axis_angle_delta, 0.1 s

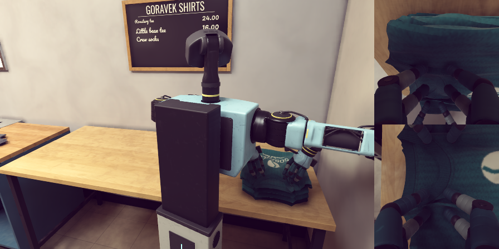R 318 -255 94, -12 40 -91, 97 24 -2, 20, tips 18 -18 131, 19 18 131, -19 19 132, -19 -18 131. L 292 -131 94, 12 -40 -91, 97 25 2, 25, tips 19 20 131, 19 -21 131, -19 -19 131, -19 20 131. Base. Camera -666 -364 668, 79 51 -34, 53 -85 -3

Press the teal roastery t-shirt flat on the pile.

right position: 0.1 0.1 0.7; gripper: 2.0; thumb: 0.0 0.0 0.0; index: 0.0 0.0 0.0; middle: 0.0 0.0 0.0; ring: 0.0 0.1 0.0
left position: 0.0 0.0 0.7; gripper: 2.4; thumb: 0.0 0.0 0.1; index: 0.0 0.1 0.0; middle: 0.0 0.0 0.0; ring: 0.0 0.0 0.0
base: 0.0 0.0 0.0
